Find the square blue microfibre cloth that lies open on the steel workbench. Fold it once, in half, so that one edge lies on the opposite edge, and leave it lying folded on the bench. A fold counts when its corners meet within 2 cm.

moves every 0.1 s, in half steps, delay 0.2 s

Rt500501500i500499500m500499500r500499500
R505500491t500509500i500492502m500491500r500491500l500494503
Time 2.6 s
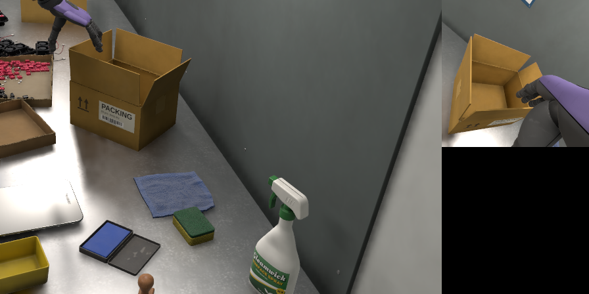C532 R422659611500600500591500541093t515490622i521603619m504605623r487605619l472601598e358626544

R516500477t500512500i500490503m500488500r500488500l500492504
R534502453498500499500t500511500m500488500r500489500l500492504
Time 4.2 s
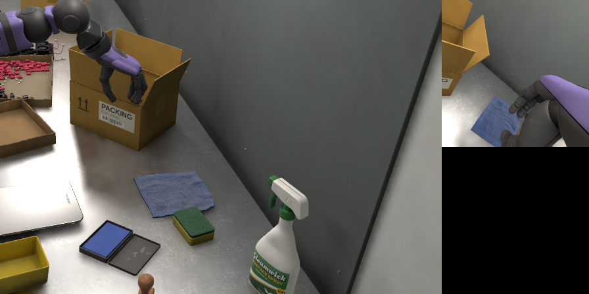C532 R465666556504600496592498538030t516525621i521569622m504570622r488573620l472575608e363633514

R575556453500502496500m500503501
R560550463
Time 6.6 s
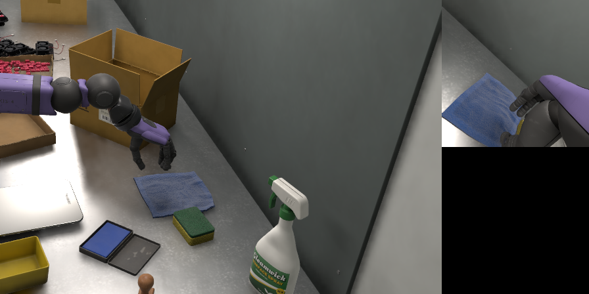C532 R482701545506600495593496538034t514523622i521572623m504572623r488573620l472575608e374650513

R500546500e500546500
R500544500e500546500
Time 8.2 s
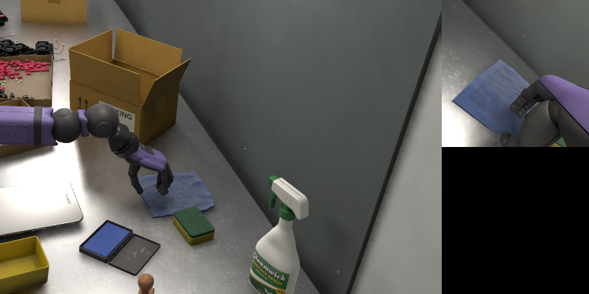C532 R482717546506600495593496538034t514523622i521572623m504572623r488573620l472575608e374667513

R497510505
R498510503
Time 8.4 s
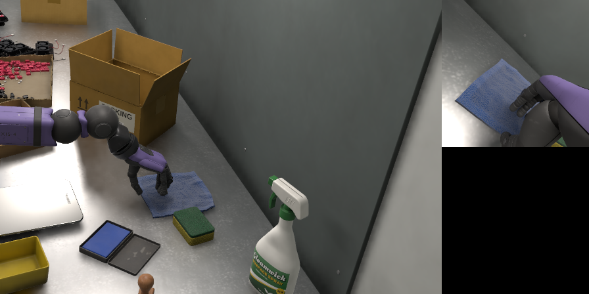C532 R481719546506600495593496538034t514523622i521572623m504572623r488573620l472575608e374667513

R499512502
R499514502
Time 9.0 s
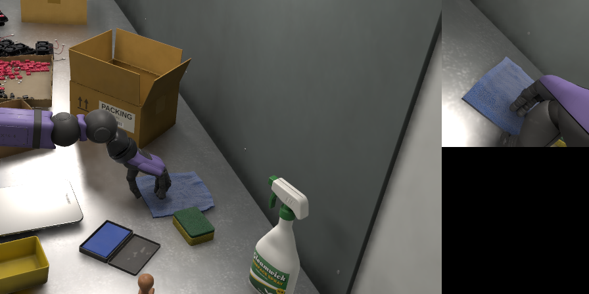C532 R481722547506600495593496538034t514523622i521572623m504572623r488573620l472575608e374667513

R500500500
Rt501502500
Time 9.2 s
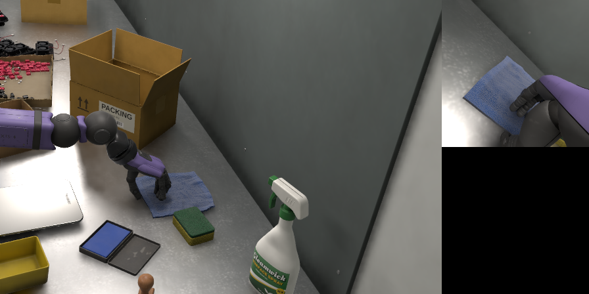C532 R481723547506600495593496538035t515522622i521572623m504572623r488573620l472575608e374667513

hold
hold
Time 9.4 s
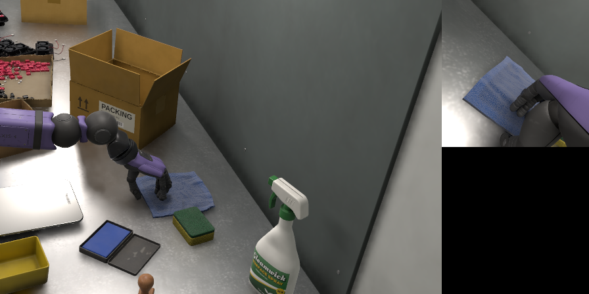C532 R481723547506600495593496538035t514522622i521572623m504572623r488573620l472575608e374667513

hold
hold
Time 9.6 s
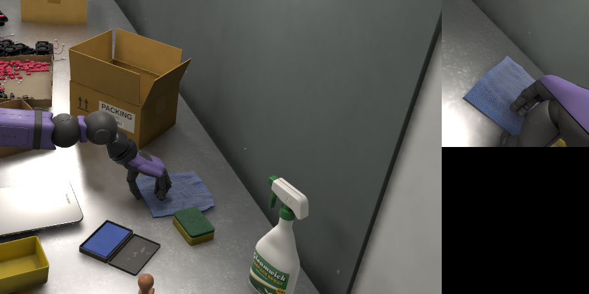C532 R481723547506600495593496538034t515524622i521572623m504572623r488573620l472575608e374667513

R500502500501500498500t500502500i500498500r500496500l500496500
Rt500503500i500496500m500496500
Rt500506499m500498500r500493500l500493500
Rt501513497i500493499m500496499
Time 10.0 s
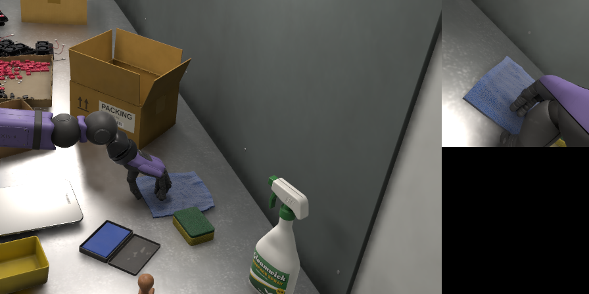C532 R481723547507600495593495538033t515524622i521571623m504572623r488571620l472573608e373667513

Rt501517495i500490498m500495499r500495500l500495500
Rt501511497i500493499m500496499r500496500
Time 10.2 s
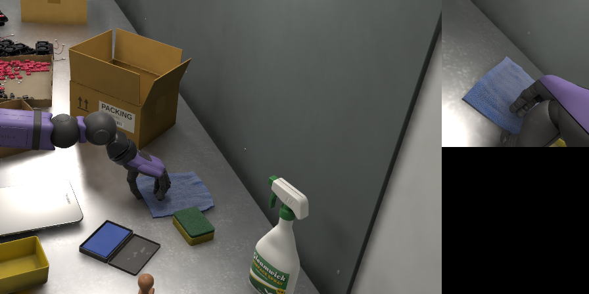C532 R481723547507600495593495538027t515527622i521569623m504570623r488568620l472569608e373667513

Rt500506498i500495499m500497499l500497500
Rt500503500i500497500m500498500r500497500l500497500
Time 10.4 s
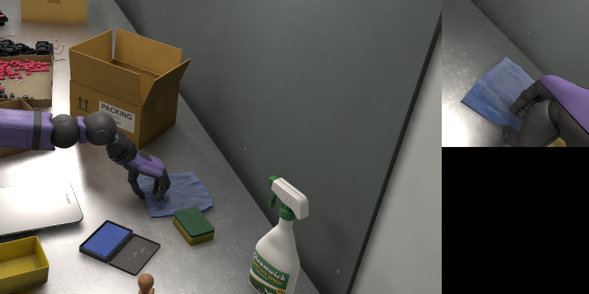C532 R481723547507600495593495538013t516537619i521563622m504567622r488565620l472567608e373667513

Rt500504499i500496499m500498500
Rt501508497i499494498m500497499r500498500
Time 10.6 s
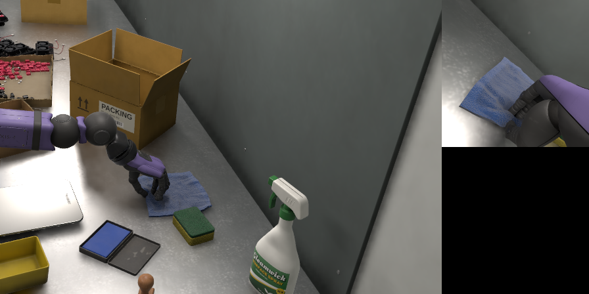C532 R481723547507600495593495538009t516539619i521562622m504565622r488563620l472565608e373667513

Rt501509496i499493498m500496499r500497500l500498500
Rt501508497i499493499
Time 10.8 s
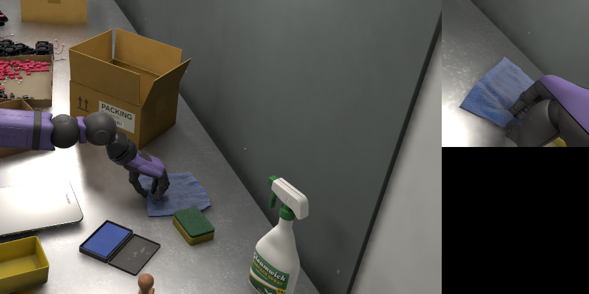C532 R481723547507600495593495538007t516540619i521561622m504564622r488562620l472563608e373667513

R500502500
Rt501507497i500492498m500498500l501498500
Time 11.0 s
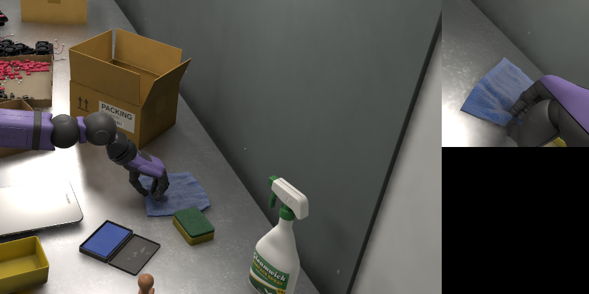C532 R481723547507600495593495538003t516543617i521560622m504562621r488560620l472562608e373667513

Rt502509497i500491498m500497500r500498500l501497500
Rt502510497m500496500r500497500
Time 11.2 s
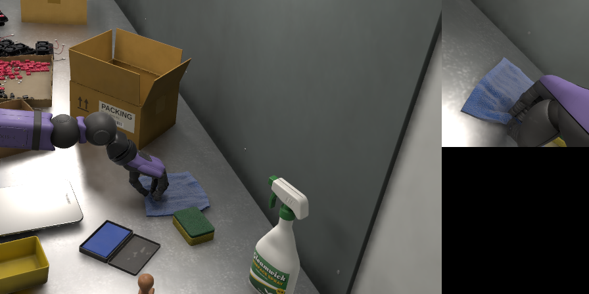C532 R481723547507600495593495538002t516543618i520559622m504561621r488559620l472562608e373667513

Rl500498500
Rt501511496i500490497m500497499r500498500l500498500
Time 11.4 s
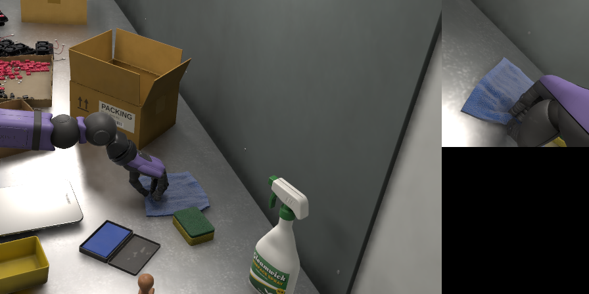C532 R481723547507600495593495538002t516543618i521559622m504560621r488558620l473560608e373667513

Rm500497499r500498500l500498500
Ri499489497
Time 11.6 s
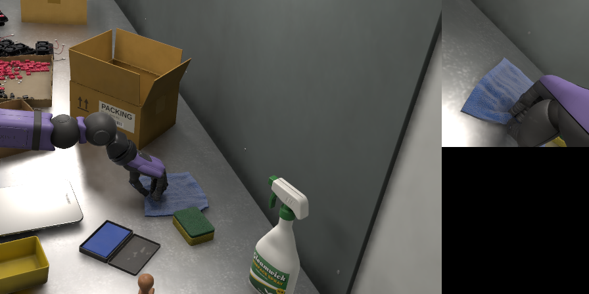C532 R481723547507600495593495538000t516544619i521560622m504559622r488556620l473558608e373667513

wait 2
Rm500496499l500499500
R498502499
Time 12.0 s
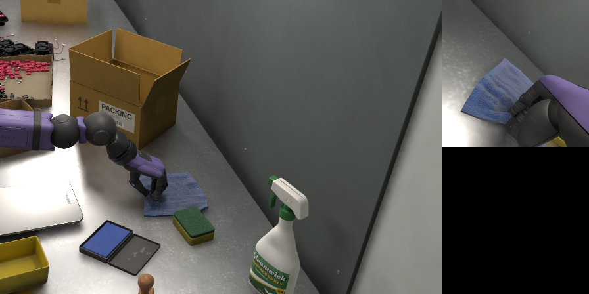C532 R481723547507600495593495538000t516544619i520560622m504558622r488555620l473556607e373667513

hold
Ri500488497
R500496500
R500486500
R503468502501500503500t501511495r500499500
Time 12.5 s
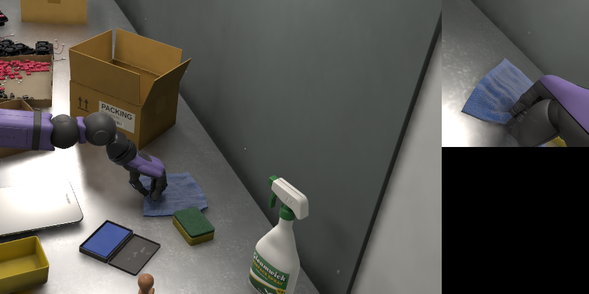C532 R481723547507600495593495538000t516544619i521560622m504558622r488555620l473556607e373667513

R510446503
R521436508501500503500
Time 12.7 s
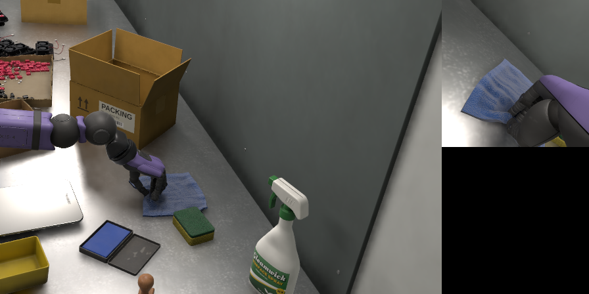C532 R481722547507600495593495538000t516544619i521560622m504558622r488555620l473556607e373667513

R532444512501500503500
R545460519
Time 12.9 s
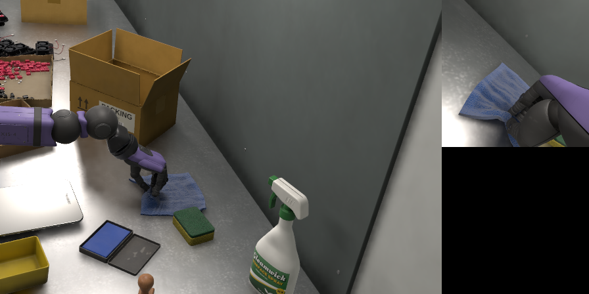C532 R482716547506600496593496537000t516544619i521560622m504558622r488554620l473556607e375666514

R558476524501500503500
R561494526501500503500
